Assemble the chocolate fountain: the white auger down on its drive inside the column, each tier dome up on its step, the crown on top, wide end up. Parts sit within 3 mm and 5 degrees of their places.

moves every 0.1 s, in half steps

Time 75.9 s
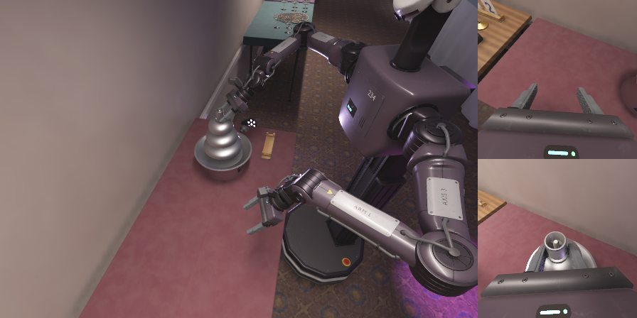C549 R474662454426562472465500594043e572607534 L503681343433574493489500599080e592610285

hold
hold
R502500499502500499517
hold
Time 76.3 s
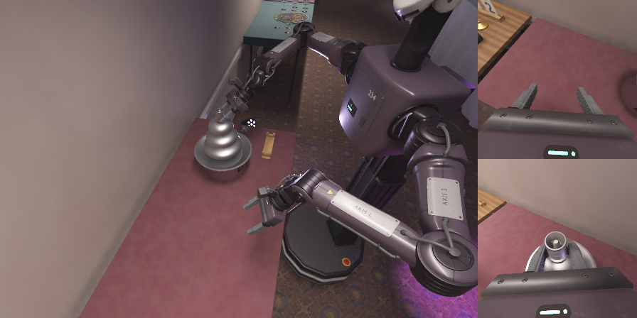C549 R474662454426562472465500594043e572607533 L503681343433574493489500599080e592610285

hold
hold
hold
R504498501
hold
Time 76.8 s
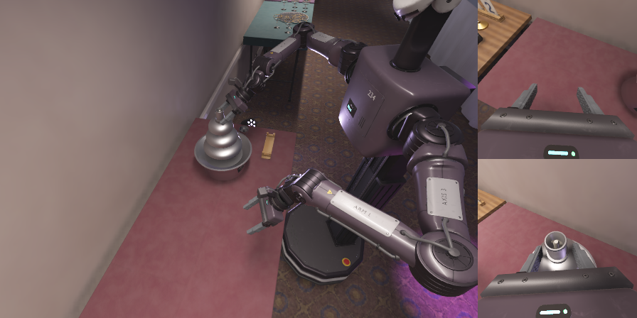C549 R474662454427562473465499593060e572607533 L503681343433574493489500599080e592610285

hold
hold
R509496503500500500514
R519492506
R533488512498502501500
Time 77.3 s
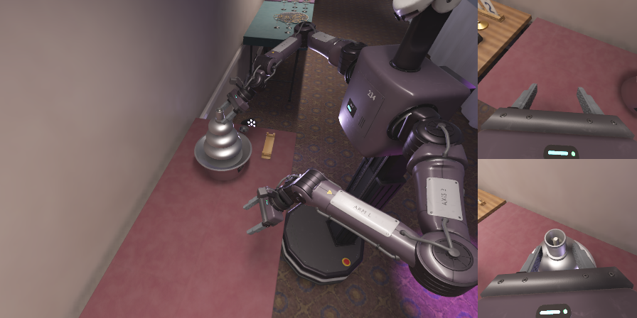C549 R476662455427562473465499594060e573606534 L503681343433574493489500599080e592610285

R547488521499504498528
R555498535499508498500
R560510548499512498500
R558530563501518496500
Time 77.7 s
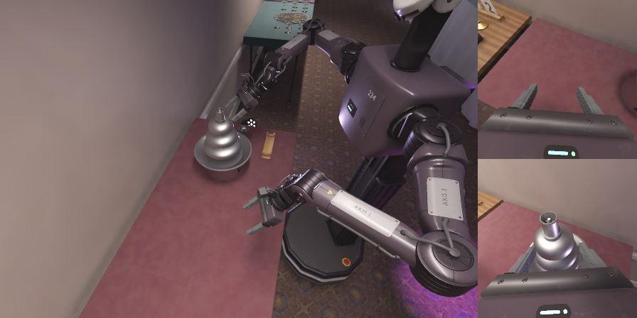C549 R488662462426563477470500595088e585605539 L503681343433574493489499599080e592610285

R553546571500524494500
R546562576498528494500
R537570576498528494500
R531576576500528494500
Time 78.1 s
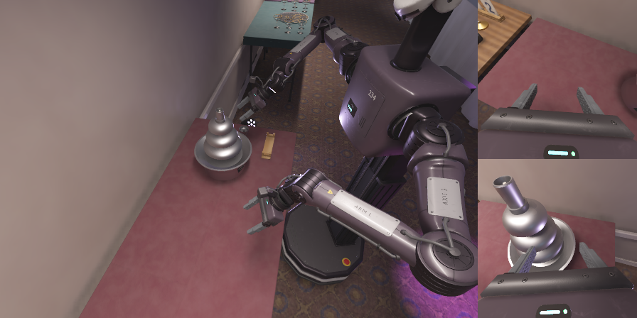C549 R497675479426566491490502599088e598604541 L503681343433574493489500599080e592610285

R527580575500528494500
R522584573500528494500
R518586570500528494500
R516588568500528494500
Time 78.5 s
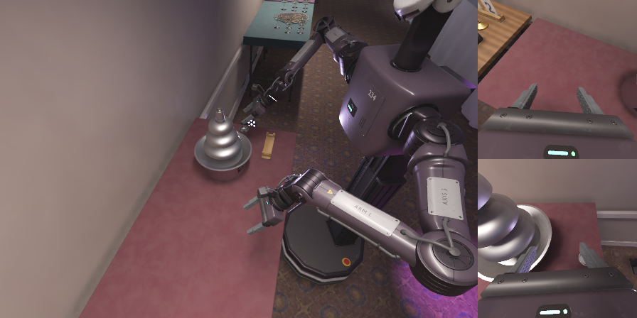C549 R502694496429570507512502599088e597605541 L503681343433574493489500599080e592610285

R513588565500528494500
R510588564500530494500
R509588560500528494500
R508580552501524496500e447526486
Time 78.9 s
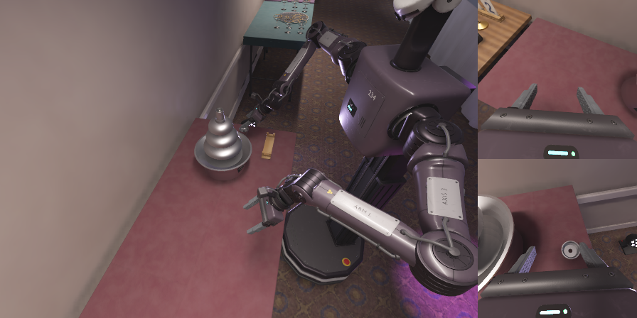C549 R504714510436574522534502594088e589610539 L503681343433574493489500599080e592610285

R507568542501520496500e453524484
R501544529499516498500
R507532517499510496500
R502512508
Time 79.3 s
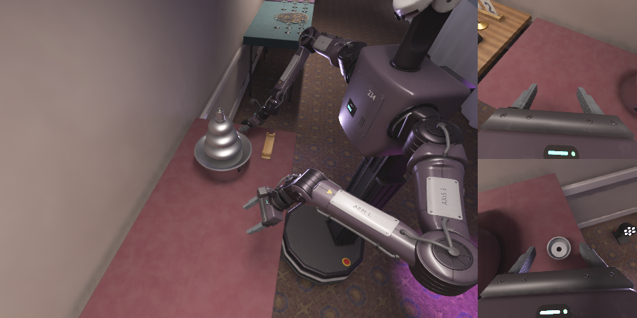C549 R504726517441575529545501589088e582614537 L503681343433574493489500599080e592610285

R503502501500502500500
hold
hold
R500504500502500499488
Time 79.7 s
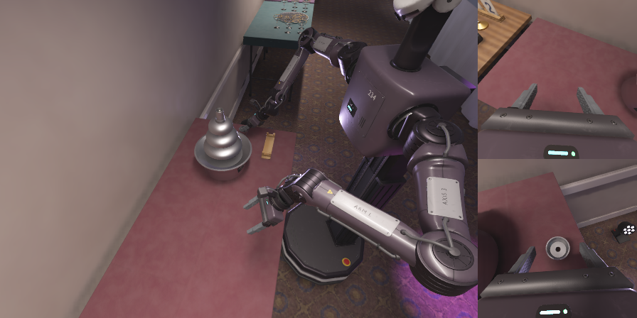C549 R504726518441575529546501589088e582615537 L503681343433574493489500599080e592610285

R498512501
R495520504
R491528505500498500500
R489532506
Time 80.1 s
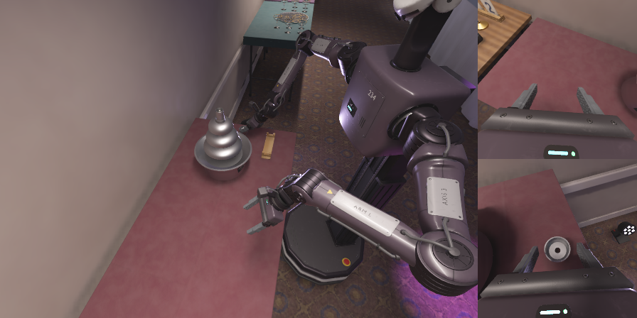C549 R503731518441575530545500589076e578617535 L503681343433574493489500599080e592610285

R489532504
R492524502
R494516502
R499510503
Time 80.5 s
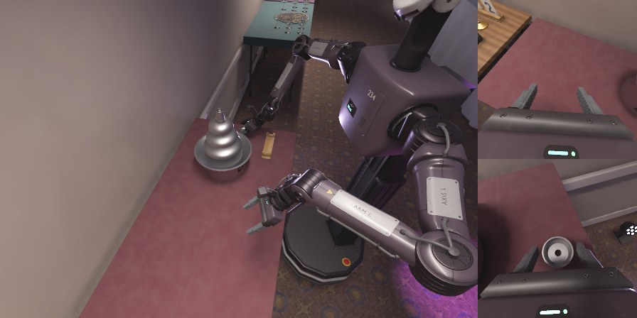C549 R501737519441575529545500589076e575621533 L503681343433574493489500599080e592610285

R501504502502500499500
hold
hold
R501498497501500502460
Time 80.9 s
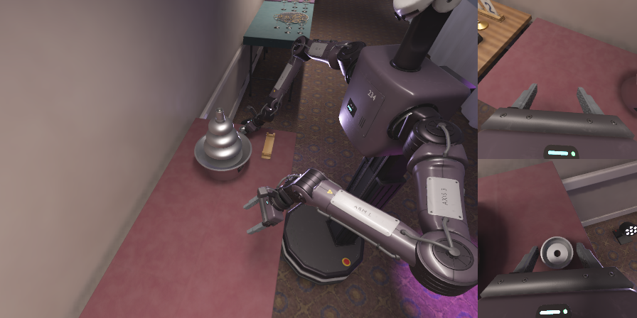C549 R500738520441575530545499589076e574621532 L503681343433574493489500599080e592610285

R501498497501500502460
R502498499500500500460
hold
R502498499500500500460
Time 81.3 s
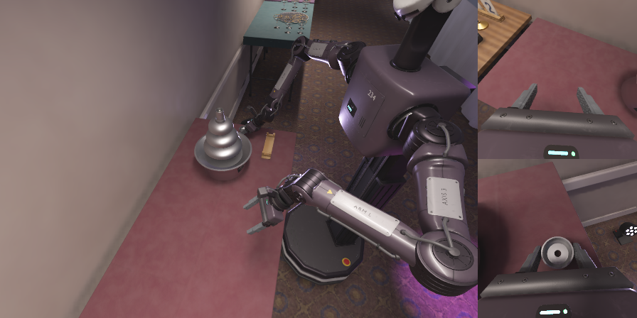C549 R500738519441575530545499589057e574622532 L503681343433574493489500599080e592610285

R502498499500500500460
R502498499500500500490
R502498499500500500490
R502498499500500500490
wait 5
R502490499
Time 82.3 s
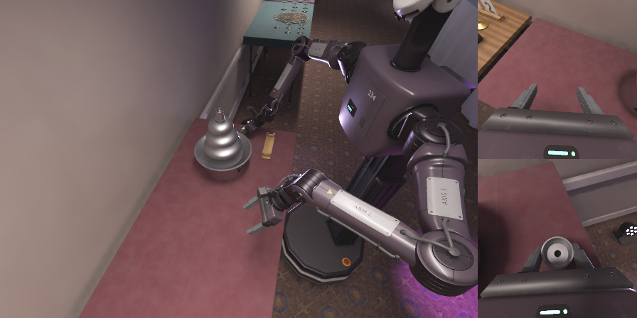C549 R500738519441575530545499589056e574622532 L503681343433574493489500599080e592610285

R502480499
R499462496500496500500
R498446488500492500500
R494428481501488502500
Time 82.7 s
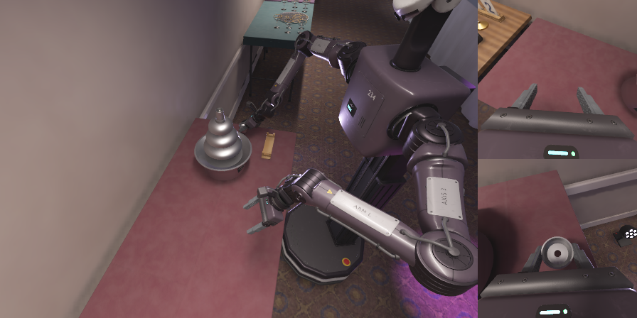C549 R500729518440575528541499591056e578617535 L503681343433574493489500599080e592610285

R488416475501484502500
R485408467500478500500
R481406460500474500500
R480406458500474500500
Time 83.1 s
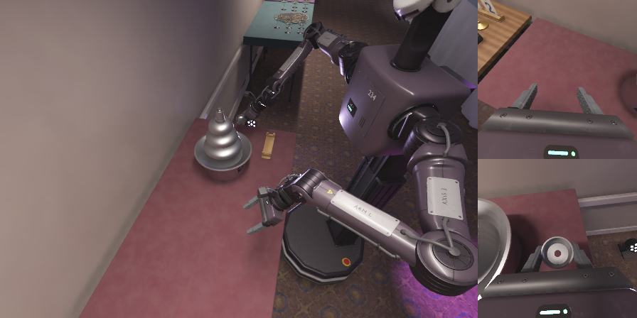C549 R496708510436575517525499597056e587610539 L503681343433574493489500599080e592610285

R482404457500474500500
R482406457500474500500
R481406456500474500500
R483406453500474500500
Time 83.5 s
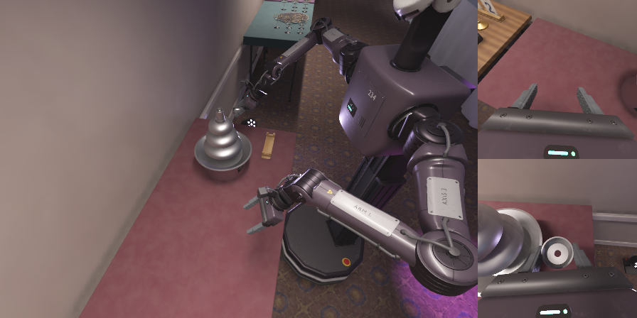C549 R492690502434575505507499600056e594605541 L503681343433574493489500599080e592610285

R482406451500474500500
R482408451498474501500
R481410449498474501500
R480412445500474500500
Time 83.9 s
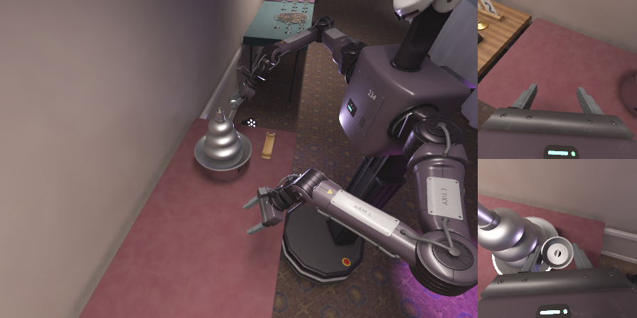C549 R487667490434575490484500599056e594604541 L503681343433574493489500599080e592610285

R480414444500474500500
R479416442500474500500
R480416437500474500500e447486486 Le496500501
R478424432500474500500
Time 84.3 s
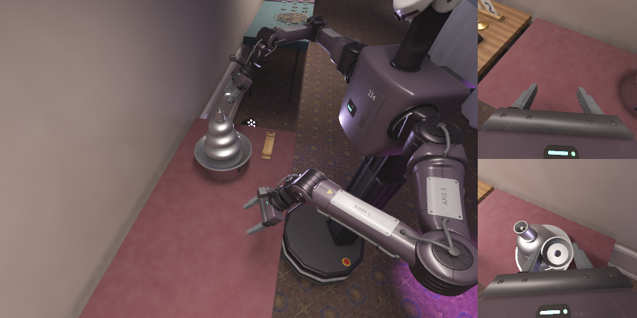C549 R482651478438575478467500594056e585602539 L503681343433574493489500599080e592610285

R477430428501474502500
R477452421500474500500
R477472421500476500500
R480492433499480503500
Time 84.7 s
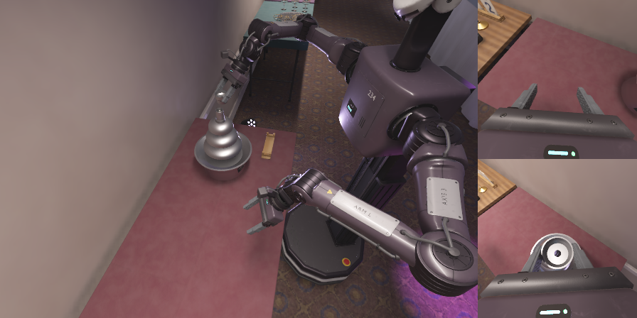C549 R476640459444575465447500585056e571599533 L503681343433574493489500599080e592610285

R485506448499486503500
R494512468500492500500
R499512485500496500500
R501506496
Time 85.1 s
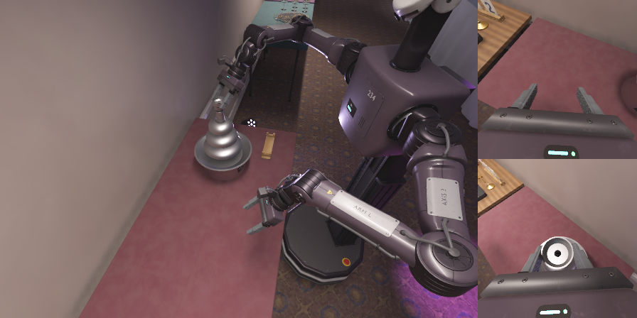C549 R474643453445575462443500582056e566599530 L503681343433574493489500599080e592610285

R502500499
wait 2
R504500499
R504502499
R502506499
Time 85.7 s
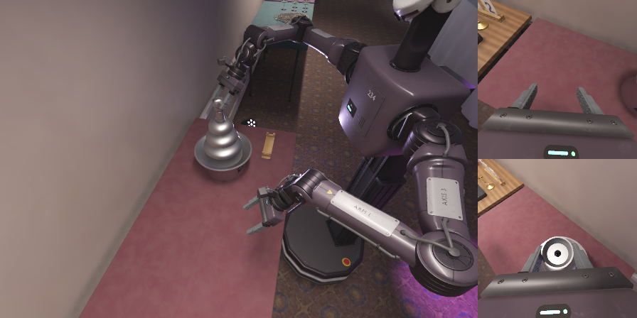C549 R474644453445575462443500582056e566600530 L503681343433574493489500599080e592610285

R503508501
R503510501502498499500
R504512499
R504512499500500500500
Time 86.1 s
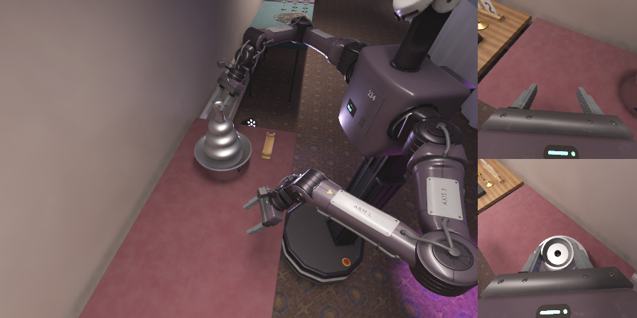C549 R474646453446575462442499581056e566600530 L503681343433574493489500599080e592610285

R502512499
R502512499
R502510499
R503506501
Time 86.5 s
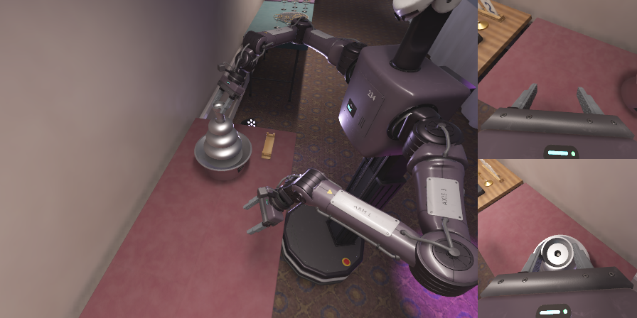C549 R474649453446575462442499582056e566601530 L503681343433574493489500599080e592610285

R504502501
R504500499
hold
hold
R502500499500500500518
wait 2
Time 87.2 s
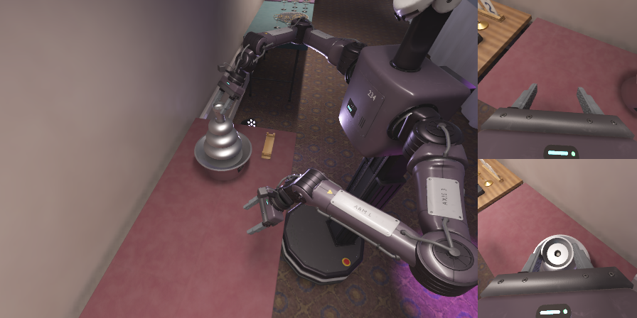C549 R474650453446575462442499582056e566601530 L503681343433574493489500599080e592610285

hold
hold
hold
hold
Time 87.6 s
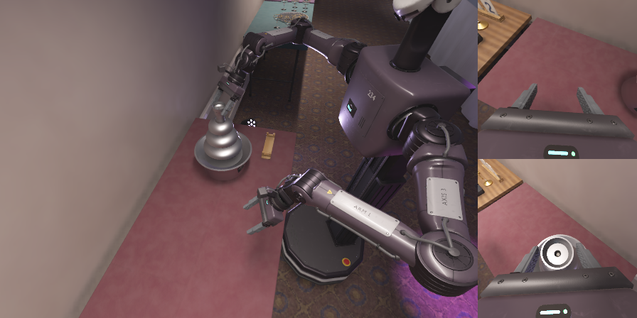C549 R474650453446575462442499582074e566601530 L503681343433574493489500599080e592610285

hold
R505494503500500500514
R508488504
R515478508
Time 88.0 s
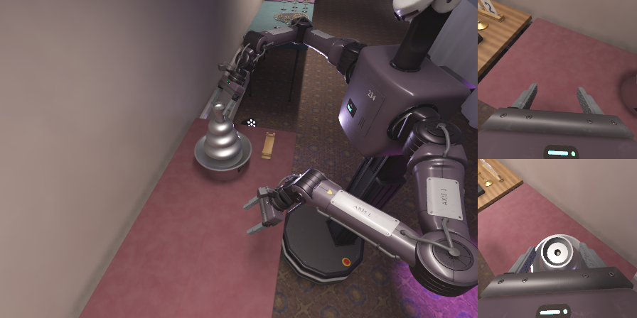C549 R475648453446575462442500582088e566601531 L503681343433574493489500599080e592610285

R521468512
R532462521
R547462529
R559464540
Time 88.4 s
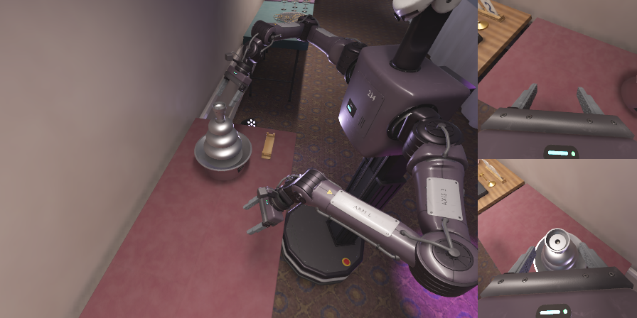C549 R483641459446575462442499582088e573600534 L503681343433574493489499599080e592610285

R570470547
R570476549
R564482542
R551486534
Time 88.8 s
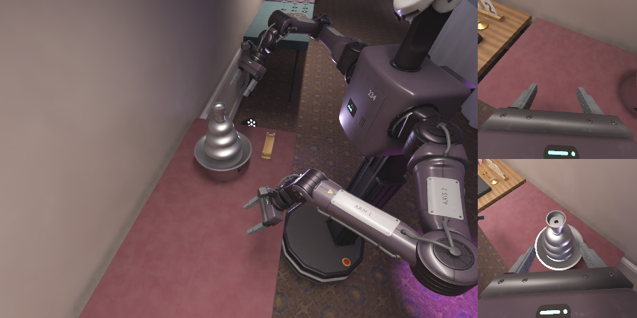C549 R497636469446575462442499582088e589601540 L503681343433574493489500599080e592610285

R535490522
R520494510
R509498503 L502500499
hold
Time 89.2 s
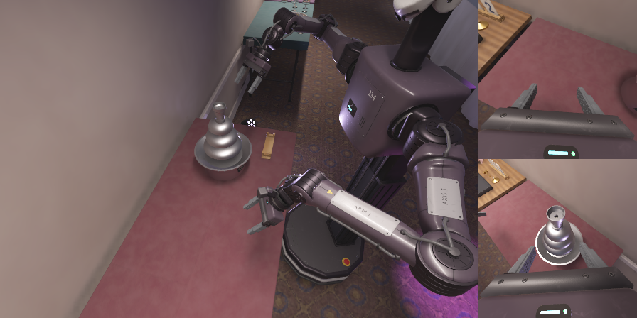C549 R501635472446575462442499582088e595602541 L503681343433574493489500599080e591610285

hold
hold
hold
hold
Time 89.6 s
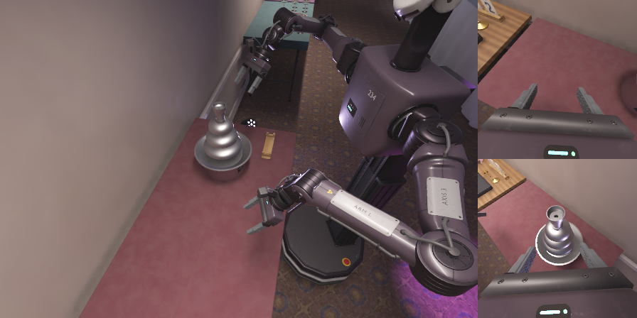C549 R501635472446575462442500582088e595602541 L503681343433574493489500599080e591610285

hold
hold
hold
hold
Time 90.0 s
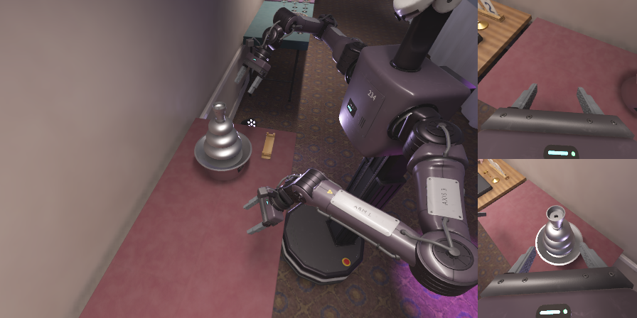C549 R501635472446575462442500582088e595602541 L503681343433574493489500599080e591610285

done
